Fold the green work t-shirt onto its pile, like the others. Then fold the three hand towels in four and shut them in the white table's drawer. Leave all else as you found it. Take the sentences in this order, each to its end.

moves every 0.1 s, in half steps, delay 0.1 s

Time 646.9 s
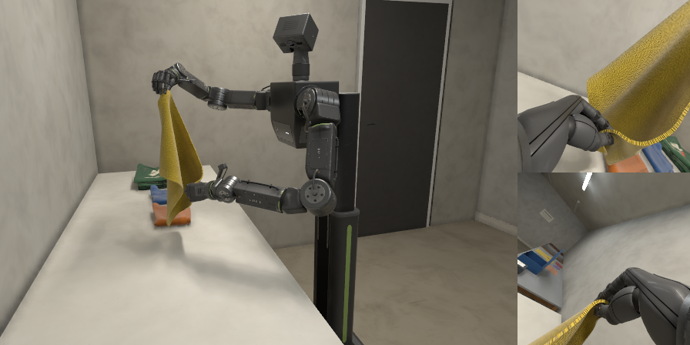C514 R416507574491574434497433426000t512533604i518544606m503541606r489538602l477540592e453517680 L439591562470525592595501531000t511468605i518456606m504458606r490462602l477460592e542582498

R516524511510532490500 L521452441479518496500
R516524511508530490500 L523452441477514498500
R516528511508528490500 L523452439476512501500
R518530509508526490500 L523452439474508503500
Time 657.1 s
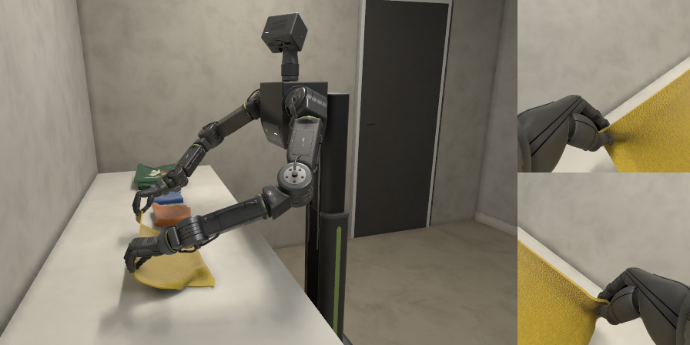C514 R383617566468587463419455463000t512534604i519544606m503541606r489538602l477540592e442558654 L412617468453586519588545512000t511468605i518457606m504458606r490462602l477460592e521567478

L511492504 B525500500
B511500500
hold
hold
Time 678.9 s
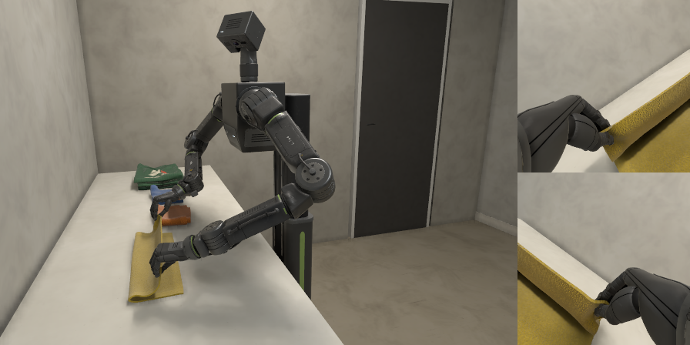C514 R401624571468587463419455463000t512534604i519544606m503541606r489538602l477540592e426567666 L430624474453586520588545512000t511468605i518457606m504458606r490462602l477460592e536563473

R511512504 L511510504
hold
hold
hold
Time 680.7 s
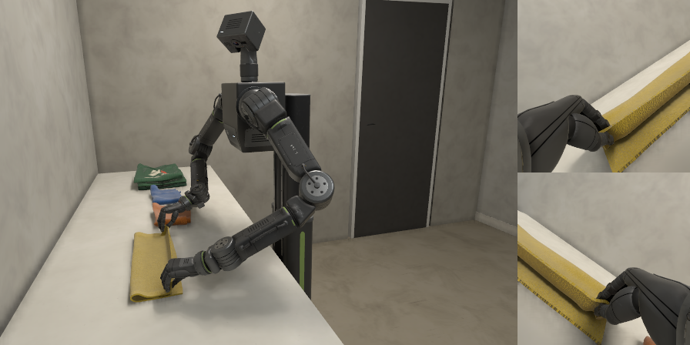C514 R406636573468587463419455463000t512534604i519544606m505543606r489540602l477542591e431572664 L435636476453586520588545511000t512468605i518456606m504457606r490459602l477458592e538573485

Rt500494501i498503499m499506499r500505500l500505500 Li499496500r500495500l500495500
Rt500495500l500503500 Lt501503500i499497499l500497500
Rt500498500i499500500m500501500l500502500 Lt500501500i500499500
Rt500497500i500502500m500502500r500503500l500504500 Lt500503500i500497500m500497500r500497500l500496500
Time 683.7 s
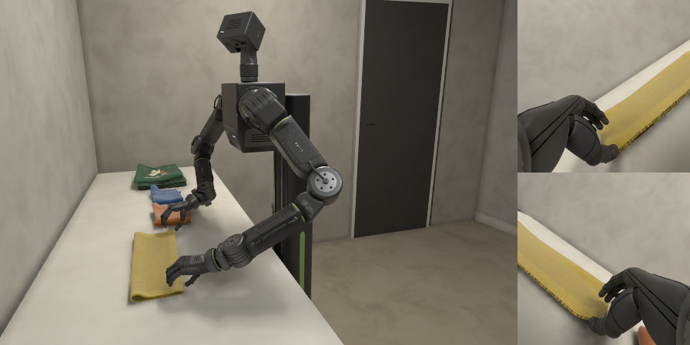C514 R413634576468587463419455463033t513516604i517562605m503562605r489562602l476564592e433572667 L443634477453586519588545511032t512483604i518438605m504438605r490437602l477436592e545570489

R508466519508488488500 L511468504493516485500
R501460518511484486500t500497500i500502500m500502500r500502500l500502500 L505462505493520483500t500503500i500498500m500498500r500498500l500498500
R498454521511484486500 L503456504492522481500
R498448523511484486500t500498500i500502500m500503500r500503500l500502500 L503450504492522481500t500502500i500498500m500498500r500498500l500498500
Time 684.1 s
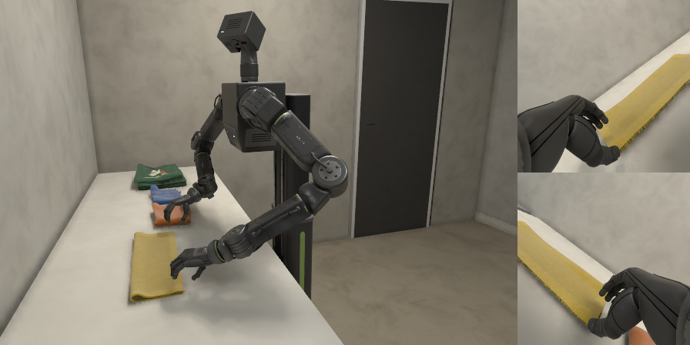C514 R416629579475590465419461456037t513515604i518564605m503564605r489564602l476567592e432566672 L446629478461590520592540504037t513486604i518436605m503436605r490435602l477433592e546561479

R498442523511484486500 L503444504490520481500
R498438523511484486500t500498500i500502500l501502500 L501440506491520483500t500502500i500498500m500498500r500498500
R498438523510484488500 L500442508493518483500
R498444521508486488500m500501500r500501500l500501500e485440527 L496448511495518487500l499499500e456414451
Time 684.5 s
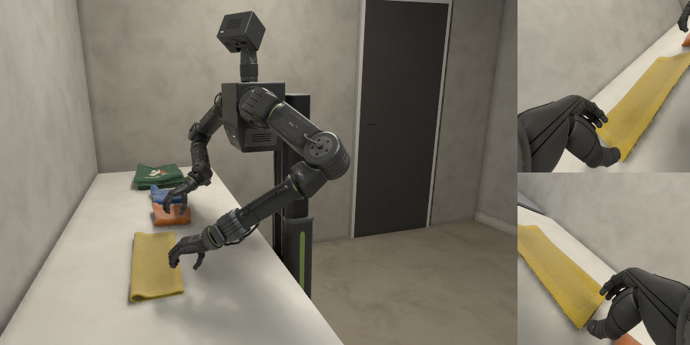C514 R416620582486594469421471447041t513513604i518566605m503567605r489567602l477569592e429557678 L447621478473594518595529491041t513488604i518434605m503434605r489433602l477431592e540542464

R499454516506490491500i500501500 L496458511498514490500i500499500m500499500r500499500e482454479
R498464513505492493500 L498468509497510493500e506490501
L502480502e514502508
Le512508508
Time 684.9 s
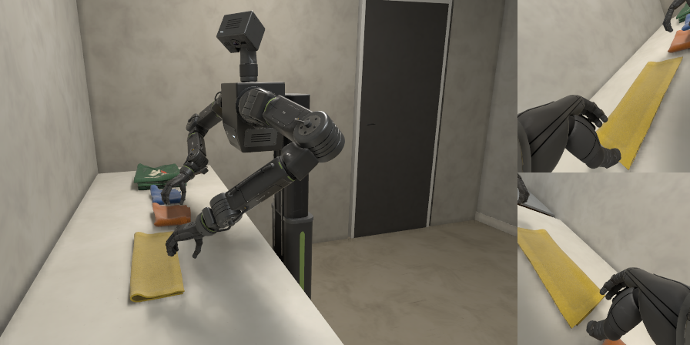C514 R415612585494596473423478440044t513511604i518567605m503568605r489568602l477569592e427548682 L447613479481596518596523481043t512489604i518433605m503432605r489432602l477431592e535532458

L502496500
R500498502
hold
hold
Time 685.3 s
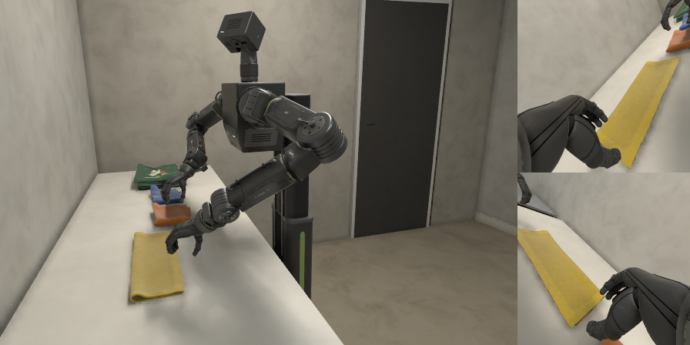C514 R415611586495596473423479439044t513511604i518567605m503568605r489568602l477569592e427547682 L447612479482597517596521481044t512489604i518433605m503432605r489432602l477431592e537532459

hold
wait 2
L502500500
hold
hold
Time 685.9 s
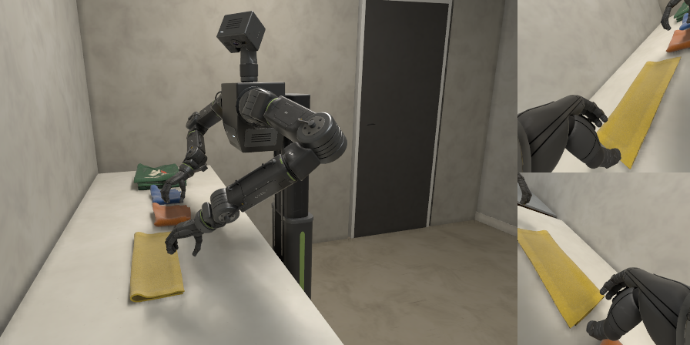C514 R415611586495596473423479439044t513511604i518567605m503568605r489568602l477569592e427547682 L447612479482597517596521481044t512489604i518433605m503432605r489432602l477431592e537533459

hold
R499498504502498500500 L500498502498502498500e498500498
R495494507502496500500t500499500i500501500m500501500r501501500l500501500 L498496502497506496500t500501500i500499500m500499500r500499500l500498500e493496495
R492492512506492499500 L494494503495510495500e486496492
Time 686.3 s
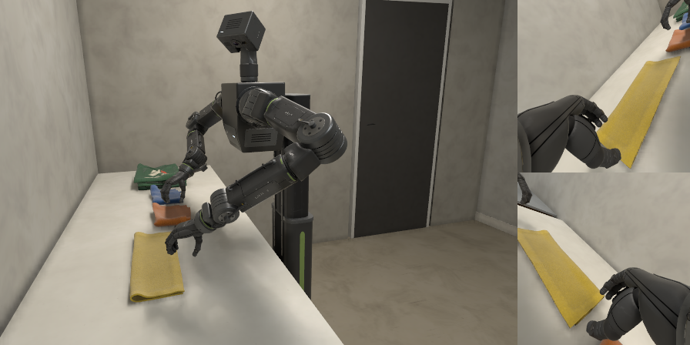C514 R415611586495596474424479439044t513511604i518567605m503568605r489568602l477569592e427547682 L447612479483597517596521480044t512489604i518433605m503432605r489432602l477430592e537533459

R489488516506488499500t500498500i500502500r500502500l500502500 L491494504493512493500t500502500i500498500m500498500r500498500l500498500e480496490
R485484519507484497500i500501500r500501500 L488494502490516492500e477496488
R482482524509482496500t500498500i500501500m500502500r500502500 L486494503488520490500t500503500i500498500m500498500r500498500l500499500e473498487
R481480526511480496500i500501500r500501500 L484494503486522490500i500498500m500498500r500498500l500499500e469498486
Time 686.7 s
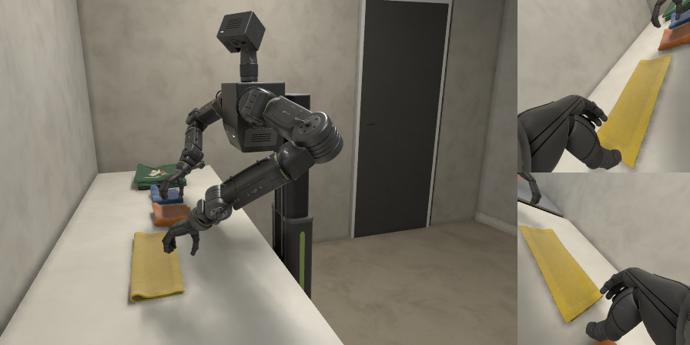C514 R413609589498597477428482433047t512510604i518569605m503569605r490569602l476572592e426543684 L445612479488598514595516472047t512490604i518431605m503430605r489430602l477428592e534532458

R481480526511480496500t500498500i500502500r500502500l500501500 L482494503486522490500i500498500r500498500l500498500e466494484
R481480528511480496500r500501500 L483494505486522490500t500502500i500498500m500498500r500498500e455484480
R481480528511478496500i500502500m500501500r500502500l500502500 L483496505488522488500i500498500m500498500r500498500l500498500e451480479
R481480528511478496500r500501500 L484498503488524488500t500502500i500498500m500498500r500498500e452488483
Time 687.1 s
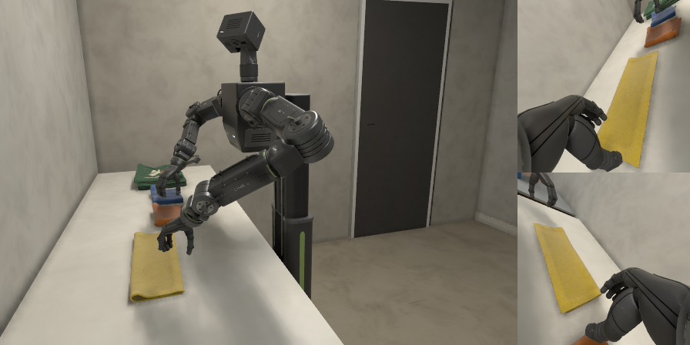C514 R410606593503599484436489424050t512508604i518571605m503570605r490571602l476573592e426535687 L443611479495600507591508459052t512493604i518428605m503428605r489428602l476426592e528531455

R481482528511478496500t500498500m500502500r500502500 L484498501486524489500e472514493
R483482528510480498500i500501500r500501500l501501500 L484496501486524490500t500502500i500498500m500498500r500498500l500498499e486538503
R485482527510480498500i500502500m500502500r500502500 L482498503488524492500
R487482527510478500500r500501500 L483498505491526496500t500502500i500498500m500498500r500498500l500497499
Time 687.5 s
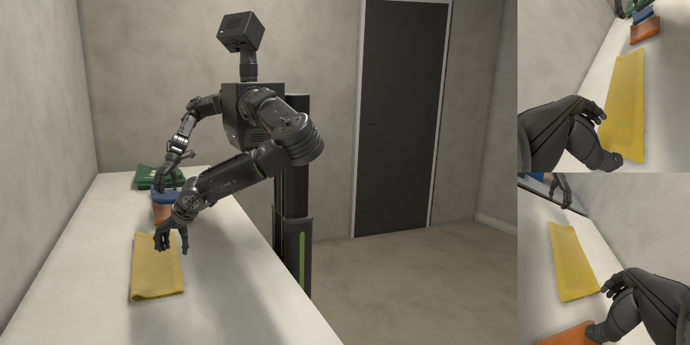C514 R407603598506599490446495416053t512506604i518572605m503572605r490573602l477575592e427529689 L440611479502600500585498447056t512495604i518426605m503426605r489426602l477426592e523532453

R485484527510478500500t500498500m501502500r500502500l500501500 L483500505493528497500
R485484527510478500500i500501500r500501500 L483502505494528499500t500502500i500498500m500498500r500498500l500496499
R487484527510478500500i500501500m500502500r500501500l500502499 L483506505496528501500
R487484529510478500500i500501500r500501500 L485508505496528501500t500502500i500498500m500498500r500498500l500498499
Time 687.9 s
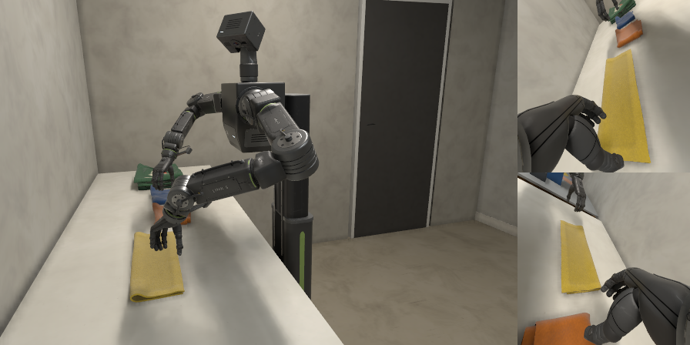C514 R404600603507600497457500410056t512505604i518574605m504574605r490574602l477575592e428525690 L437611480503600495575494434059t512496604i518424605m503424605r489424602l477423591e521541455

R489486529510478500500t500498500i500502500r500502500 L485510505496528501500
R489486529510478500500m500501500 L485510505494528501500t500502500l499498499
R487486529511478502500i500502500m500501500l499504499 L485512505494528501500i500499500m500499500r500499500
R487486529509478502500m500501500r500501500 L483514505494530501500t500502500i500499500m500498500r500498500
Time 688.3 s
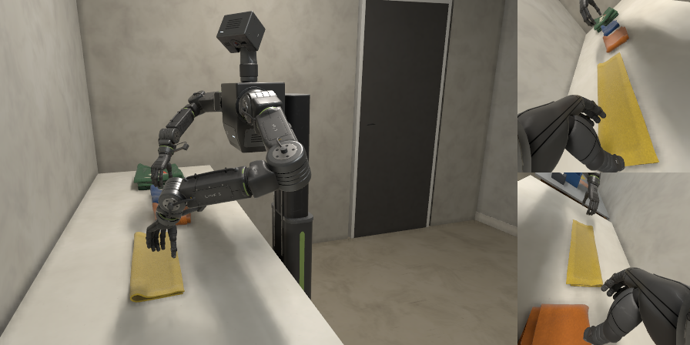C514 R402598607507600504468506405059t512503604i518575605m503575605r489576602l478574592e429522691 L434613480502600492564493423062t512498604i518423605m503423605r489422602l477421590e518548457

R488486531508476500500t500498500i500501500m500502500r500502500l499504499 L483516505496530501500i500498500l500499500
R484486534511476502500i500501500 L481520506500528500500t500502500
R481486536511474502500i500501500 L478526504504526499500m500499500r500499500
R479486537511474504500t500498500i500502500m500502500r500502500l500502499 L476534505508526498500
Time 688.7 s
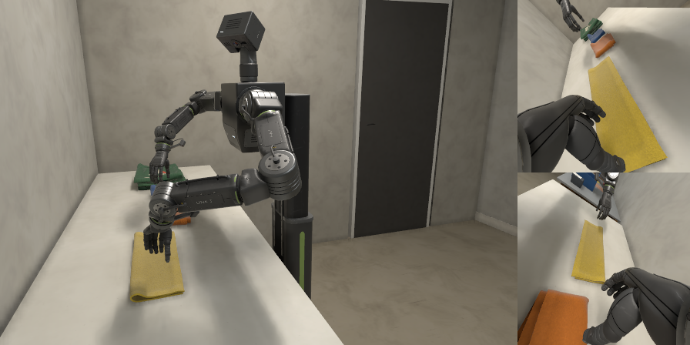C514 R399596613505599510481511402063t512502604i518577605m503577605r489578602l477578591e431521692 L430616481500600491550492414066t512500604i518421605m503421605r489421602l477420590e513554459

R479486539511474502500 L474542505510526498500t500501500i500499500m500499500l500499500
R481490536511474504500t500497500i500503500m500503500r500502500l500503499 L479550506510528498500
R484492534511476502500t500498500i500502500m500502500 L483554505508526498500e447534522
R489494527511478502500r500501500 L489556504506518499500e457528520
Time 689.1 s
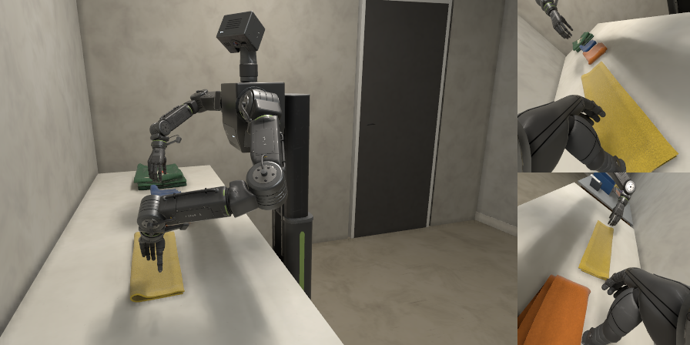C514 R395594619501599516496516401067t512499604i518579605m503579605r489580602l477579590e432520692 L426624482501600496536496407068t512501604i518420605m503420605r489420602l477420590e505562463

R494496522511480502500t500499500i500501500m500501500r500501500 L493556503504510499500e467524519
R497498515511484502500r500501500 L496554503502506502500
R498500511508486500500 L498550502
R499500506506490501500 L500542502
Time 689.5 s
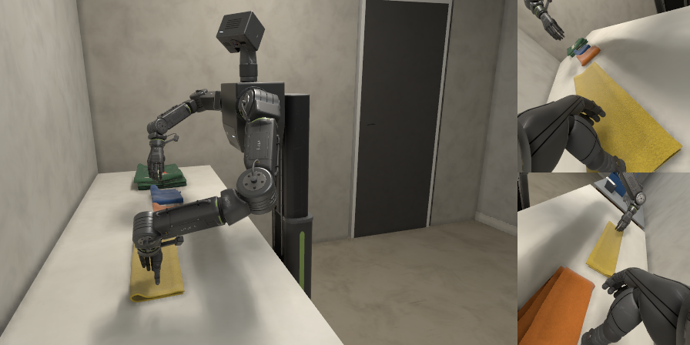C514 R394593623498598522507522403070t512498604i518580605m503580605r489581602l477581589e431520692 L425633482501600499529499404068t512501604i518420605m503420605r489420602l477420590e499567466

R501500504504492499500 L502532500500500500500
L502518500
hold
hold
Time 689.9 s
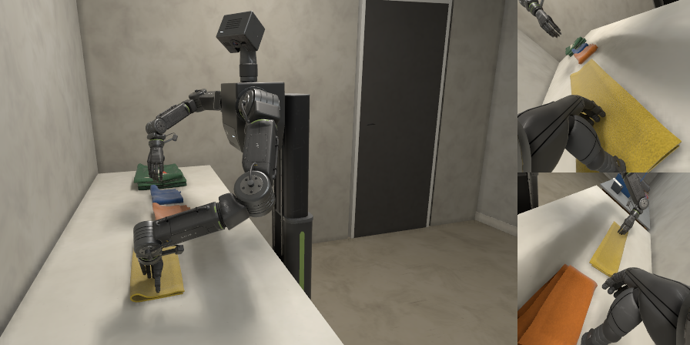C514 R393594623497597524511524404070t512498604i518581605m503580605r489581602l477581589e430519691 L425638483500600499529499404068t512501604i518420605m503420605r489420602l477420590e497569468

hold
hold
hold
hold
R502498500 L502500498
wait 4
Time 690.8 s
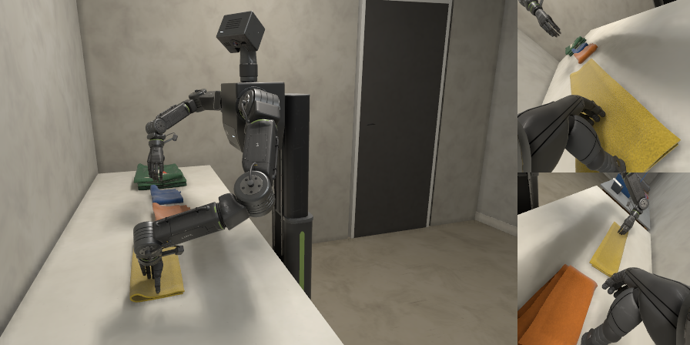C514 R393593623498597524511524404070t512498604i518581605m503580605r489581602l477581589e430519691 L425639482500600499529499404069t512501604i518420605m503420605r489420602l477420590e497569468

L502502502
hold
L502504500
L500504500
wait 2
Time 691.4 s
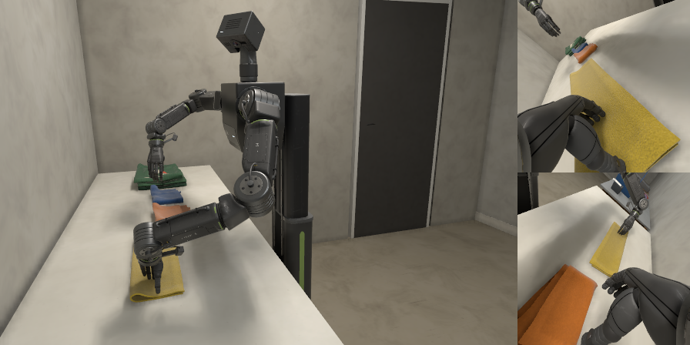C514 R393593623498597524511524404070t512498604i518581605m503580605r489581602l477581589e430519691 L425639482500600499529499404069t512501604i518420605m503420605r489420602l477420590e497569469

L502504500
Lt500500501i499500500
hold
L502504502500500500500t500498500i499503500m500503500r500502500l500501500
L502506502t500488501i500506501r500505500l500504501
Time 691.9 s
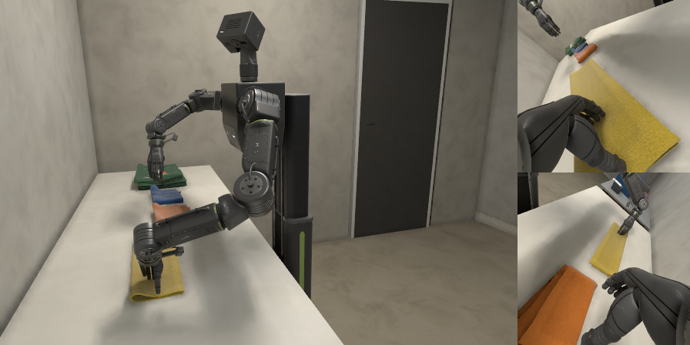C514 R393593624498597524511524404070t512498604i518581605m503580605r489581602l477581589e430519691 L425639482500600499529499404068t513501605i518420605m503420605r489420602l477420590e497570469

L500506502t501472498i500514501m500508500
L501504504t503457492i500523500m500512500r500504500
L501506504t504459488i499524498m500513499r500504500l499500500
L501506506t503471487i499524495m500517498r500508500l499505500
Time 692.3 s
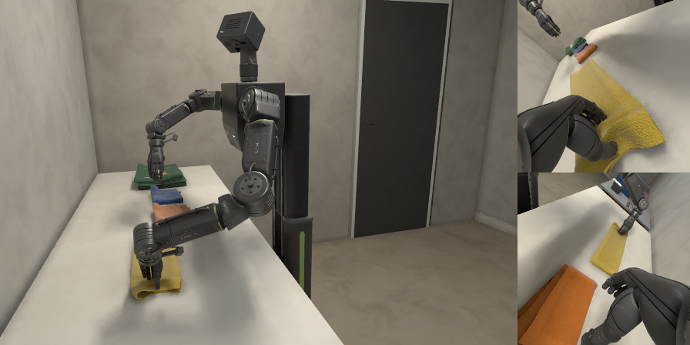C514 R393593624498597524511524404070t512498604i518581605m503580605r489581602l477581589e430519691 L424639483500600500529500404027t514471602i518433606m503429605r489425602l478427592e496570469

L501506506t501486493i500519495m500515498r500510500l499506500
Lt500499500i500512497m500507500r500506500
L501504506t499512505i500504500m500502501r500504500l500504499
L501504506t498526506i500494500m500494501r500499500l500497499
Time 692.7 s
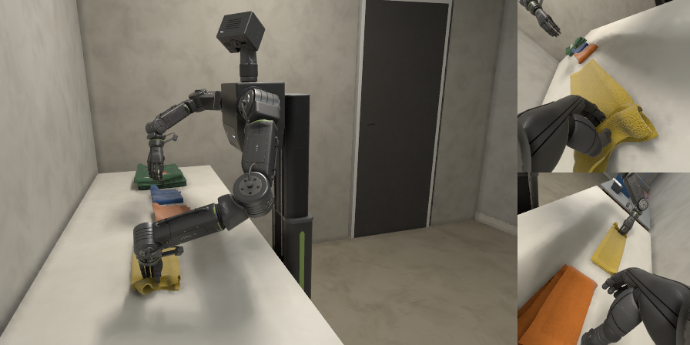C514 R393593624498597524511524404070t512498604i518581605m503580605r489581602l477581589e430519691 L424640484500600500529500404008t515461598i517440605m503440604r489434602l477434593e496570469

L501506506t498522505i501498500m500498501r500504500l500502499
L501506506t498522503i501494500m500495501r500501500l500500499
L502504508t499512502i501498501m500499502r500503500l500503500
L502506508t500509501r500502500
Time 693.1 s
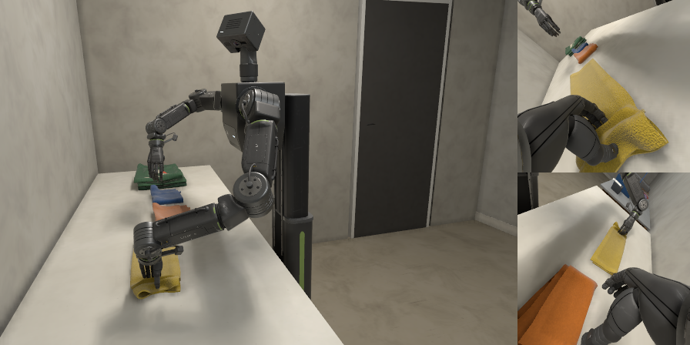C514 R393593623498597524511524404070t512498604i518581605m503580605r489581602l477581589e430519691 L424640485500600499529499404033t512484604i518439605m503439604r489436602l477435592e496570469

L502506508t500500501i500500501m500501501r500503500l500503500
L502506508t501491499i500502500m500501500r500506500l500506500
L500506508t503473493i500510497m500505498r500506500l500506500
L500506508t505459484i499518494m500509497
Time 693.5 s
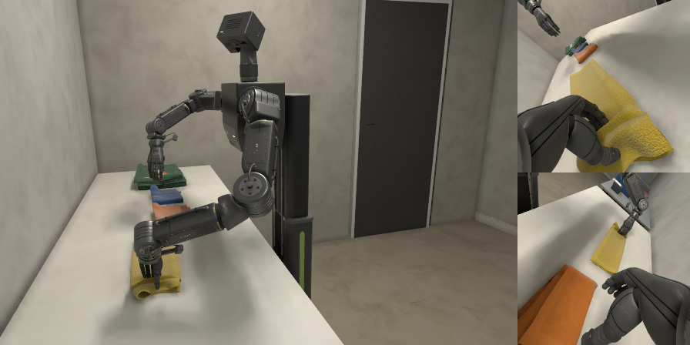C514 R393593623498597524511524404070t512498604i518581605m503580605r489581602l477581589e430519691 L423639486500600499529499404031t512485605i518441605m503441605r489441602l477439592e496570469

L502506508t505461481i499520493m500510497r500504500l500504500
L501504506t504473486i499518494m500509498r500505500l500504500
L502504508m500509498r500505500l500505500
L502506508t504474485i500519493m501510497r500505500l500504500
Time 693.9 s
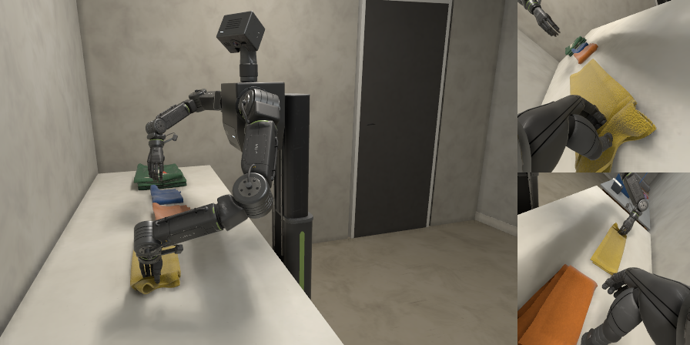C514 R393593623498597524511524404070t512498604i518581605m503580605r489581602l477581589e430519691 L423640487500600500529500404007t513467601i517447604m503447604r489445603l477445592e496571470

R502500500 L500506508t504472484i500520493m501511497r500506499l500504500
L500506508i500520492l500503500
L500506508t505471483i501520492m500511496r500505499l500503500
L500506508t506470482i503521491r501505499l500503500
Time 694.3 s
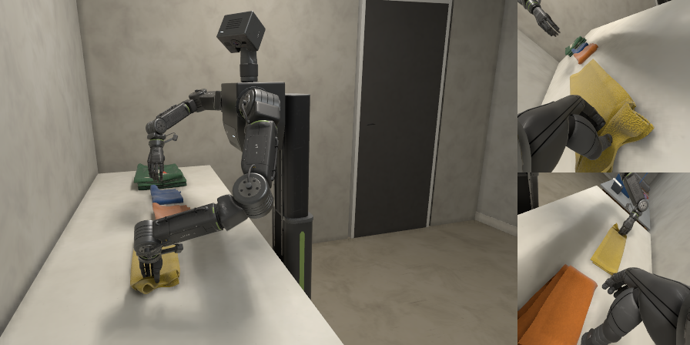C514 R393593623497597524511524404070t512498604i518581605m503580605r489581602l477581589e430519691 L423640488500600499529499404006t512467601i513448604m503449604r489449603l477449592e496571470

L500506508t506469482m501511496
hold
Lr500504499l500501500
L505506505t504468481i498522490m500511495r500505499l500502500
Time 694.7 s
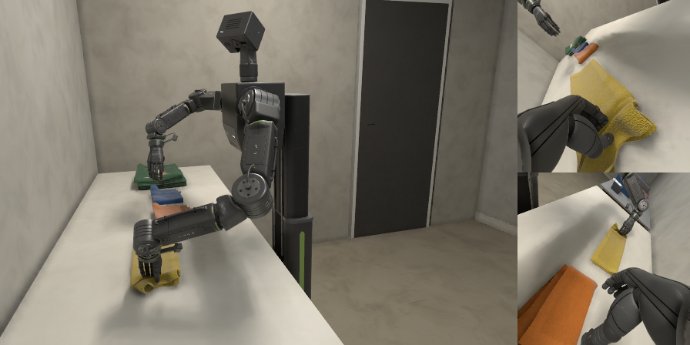C514 R393594623498597524511524404070t512498604i518581605m503580605r489581602l477581589e430519691 L422640488500600499529499404005t515467602i519449605m504450605r490450603l477452592e495571470

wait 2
Lm501512495r501508497
L502506502t505467480i500523490
hold
Lr501507497l500501500
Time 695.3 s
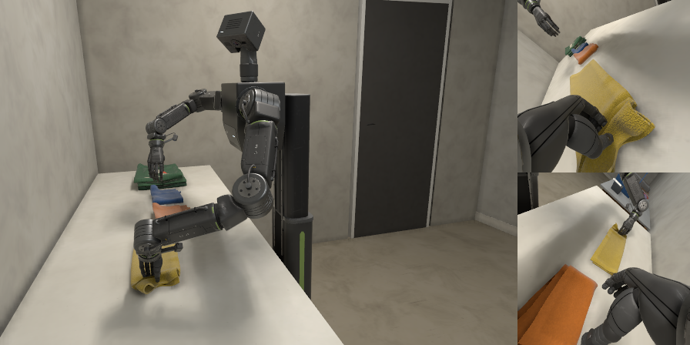C514 R393594623498597524511524404070t512498604i518581605m503580605r489581602l477581589e430519691 L422639489500600499529499404005t514467602i517449605m503451605r489453603l477453592e495571470

Li499523489
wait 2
L503496504498500498500
L503484507496500499500i499524489
L501466514491500498500
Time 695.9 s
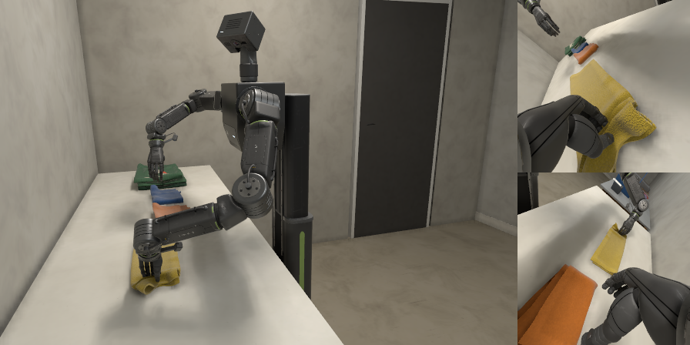C514 R393594623498597524511524404070t512498604i518581605m503580605r489581602l477581589e430519691 L422639489500600499529499404005t514468602i517449605m503451605r489453603l477454592e496571470

L499448518489500496500m501512495l499501500
L497436525485500495500t504466479
L495432529482500493500t504465479e490472478
L492434534480500494500i499525488m501512494l500501500e479466476
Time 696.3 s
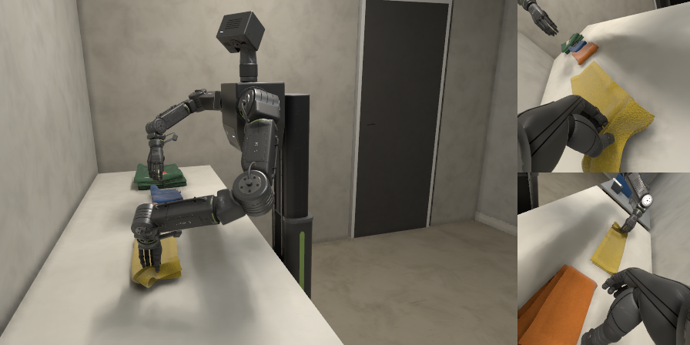C514 R393593623498597524511524404070t512498604i518581605m503580605r489581602l477581589e430519691 L422631492503600491528491404005t514468603i518449606m503452605r489454602l477455592e496569468

L491440536480500494500t504464478e471466477
L490452534485500495500e470472483
L493464528489500496500e476480490
L497478517e485488495
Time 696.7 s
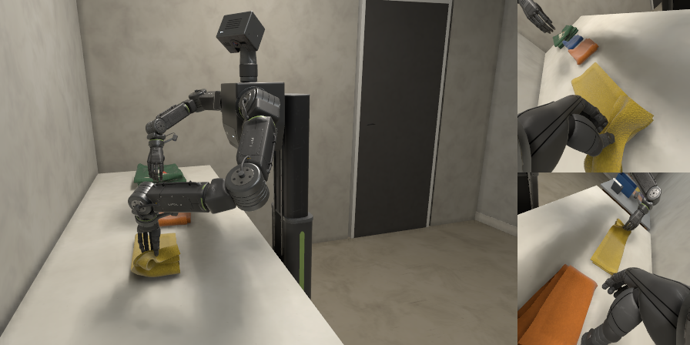C514 R393594623498597524511524404070t512498604i518581605m503580605r489581602l477581589e430519691 L420622497506598481528480406005t514468603i517449606m505452605r489455602l477456592e493563464

Lt504464477l500501500
hold
hold
hold
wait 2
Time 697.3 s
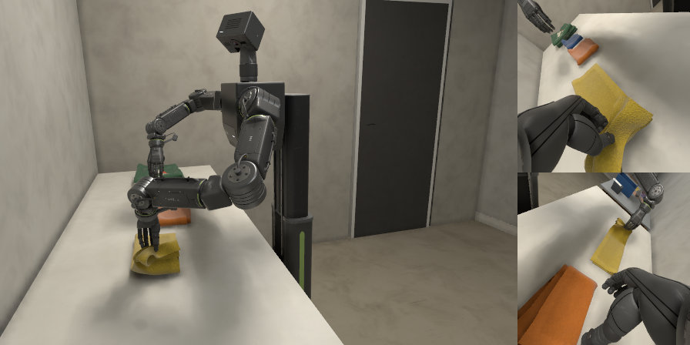C514 R393594623498597524511524404070t512498604i518581605m503580605r489581602l477581589e430519691 L420620499507598479528478406005t514468603i517449606m505452605r489455602l477457592e491562463

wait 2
L499494506496498501500
L495486515494498499500e483492497
L491476528487500498500e469486496
L489470539485500497500e457482498
L485472550483500497500m499512494e446486504
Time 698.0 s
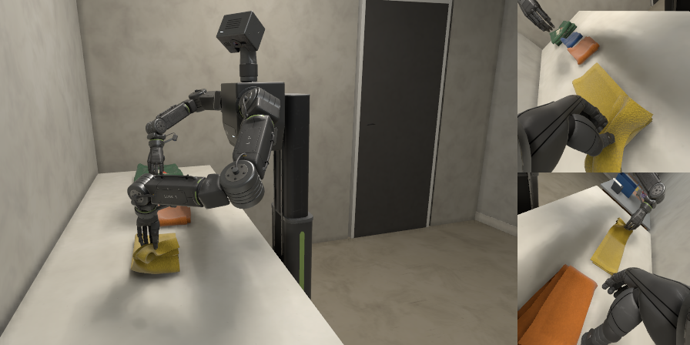C514 R393594623498597524511524404070t512498604i518581605m503580605r489581602l477581589e430519691 L419618501507597476528475407005t514468603i517449606m505452605r489455602l477457592e489561463

L481478561485500495500e437488512
L479488569489500496500i499525488m500512494e430490518
L478494576m501512494e428486520
L479498579496500499500e427484522
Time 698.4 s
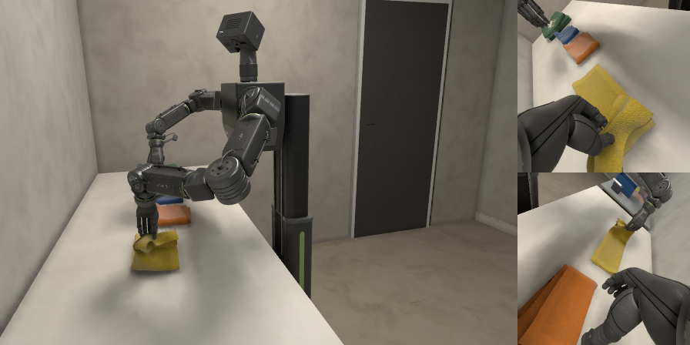C514 R393594623498597524511524404070t512498604i518581605m503580605r489581602l477581589e430519691 L417614508509594468527467410004t514468604i517449606m503453605r489456602l477457592e479559464

L477498582e426482527
L477500584498500500500t504463476i498525488m501512494e422478529
L477500584498500500500e423478535
L479502579e428482538
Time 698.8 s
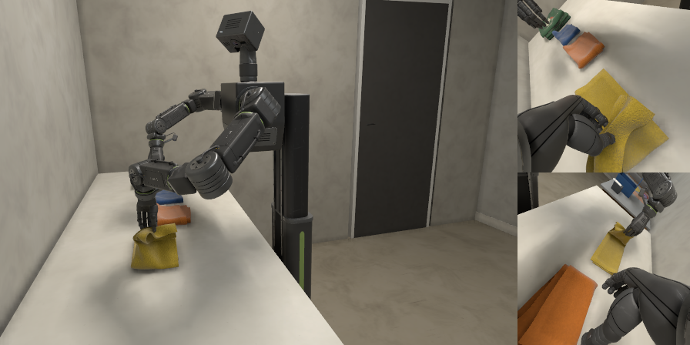C514 R393594623498597524511524404070t512498604i518581605m503580605r489581602l477581589e430519691 L412614523510593465527464411004t515469604i518450606m503453605r489456601l477457592e467556468

L480502575498500498500t504462476e431482542
L481506571489500498500l500501500e426480551
L482510567481500496500e419476565
L483520562474500493500i498525488e415476577
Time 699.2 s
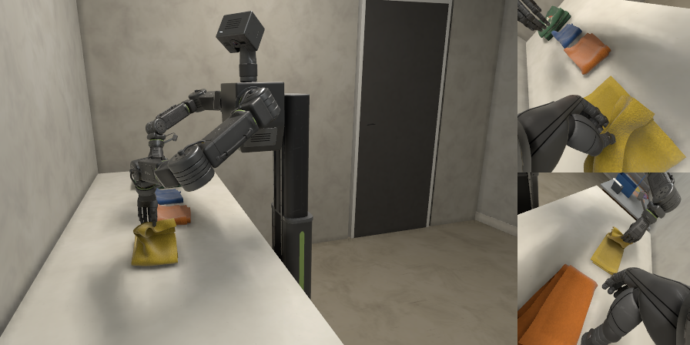C514 R393594624498597524511524404070t512498604i518581605m503580605r489581602l477581589e430519691 L409615534511593464527462411004t515469604i518450606m504453605r489456601l477457592e455552475

L485526558469500490500e419476587
L487532551468500490500m501512494e425480596
L489536547466500490500e434482602
L491540538466500492500e444486602
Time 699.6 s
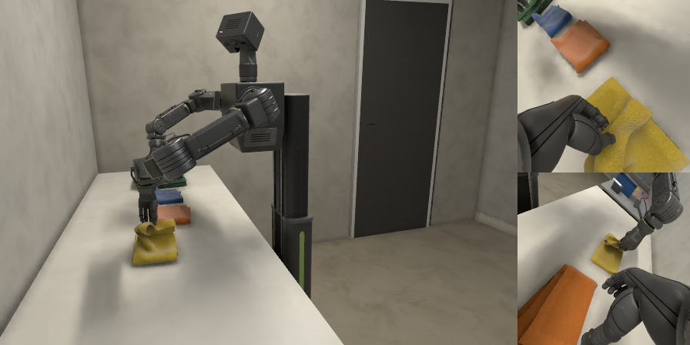C514 R393594624498597524511524404070t512498604i518581605m503580605r489581602l477581589e430519691 L406619545516584448524446419004t515469604i518451606m505454605r490457601l477458592e441549489

L492542532468500492500e458498600
L494542523472500493500
L498538519477502494500
L500532512481502496500
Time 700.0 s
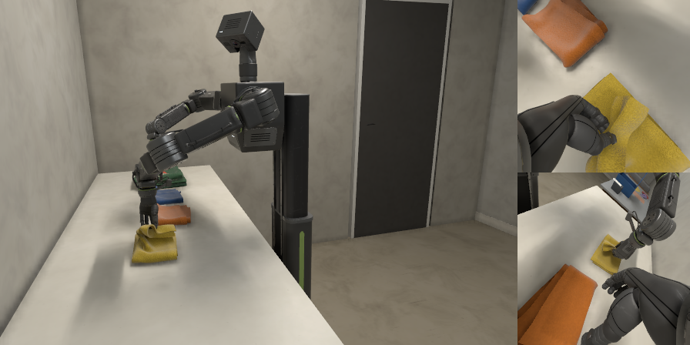C514 R393594624498597524511524404070t512498604i518581605m503580605r489581602l477581589e430519691 L404626551520572434521431431004t516470604i518452606m507454605r490458600l477458592e434548505

L502524508485502497500
L501514504491500498500
Lr500501500
Lt503460475
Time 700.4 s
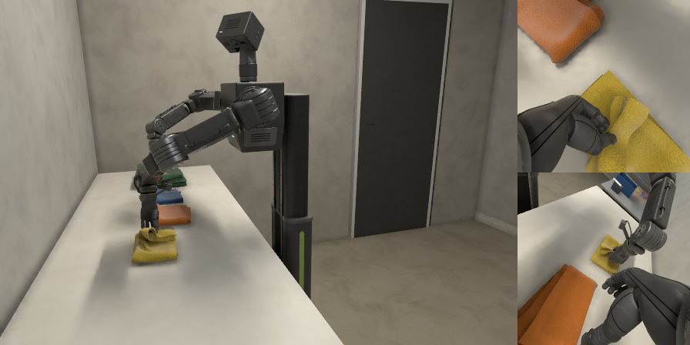C514 R393594624498597524511524404070t512498604i518581605m503580605r489581602l477581589e430519691 L404630552522565427519424438004t516470604i518452606m507455605r490459600l477458592e433551514

hold
Lr500502500
Li498524488
Lt502463478i498522490r500501500
Lt499475489i499514494m497507497r500498500l500497500
Lt497493498i499503498m497500499r500492501l499495500
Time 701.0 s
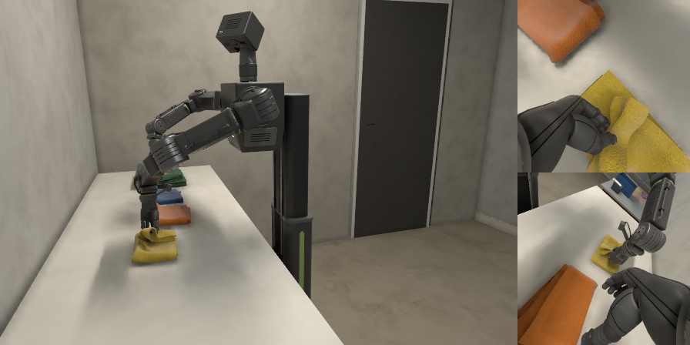C514 R393594624498597524511524404070t512498604i518581605m503580605r489581602l477581589e430519691 L404630552522564427518423438004t517470604i518452606m507455605r490460601l477458592e433551514

Lt496500500i499499499m497497500r500491501l500493500
Lt496499500m498497500r500492501l500495500
Lt495498499m498498500r500496501l500496500
Lt496501499i500499500m498496500r500496500l500494500
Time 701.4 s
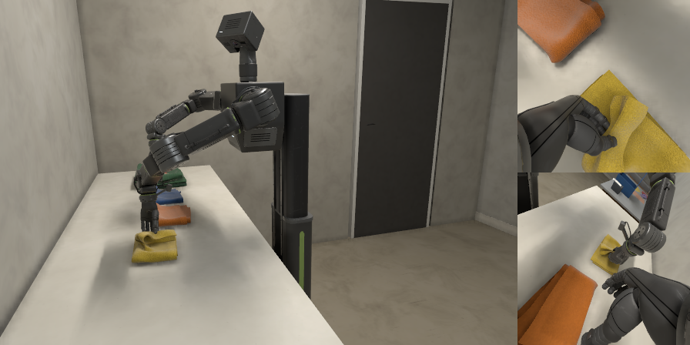C514 R393594624498597524511524404070t512498604i518581605m503580605r489581602l477581589e430519691 L403630552522564427518423438010t514473605i518449605m504450605r490450602l477451592e433551514

L502498502
Lt498503499i500497500m500495500r500496500l500494500
L501498504t499504499i500496500r500496500l500496500
L501496506t500505499i500495499m501496500r500496500l500496500e503510507
